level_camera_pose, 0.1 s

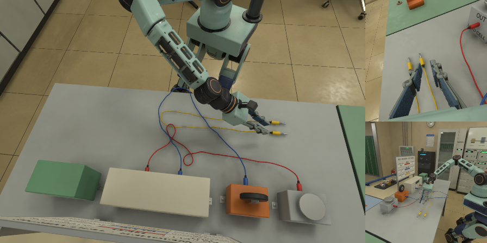R 283 672 307, 78 60 -16, -22 2 -98, 25. Camera 754, -2 90 44, 100 3 0
R571668327578560484478502402025

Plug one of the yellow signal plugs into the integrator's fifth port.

R572672329579561491488501401025
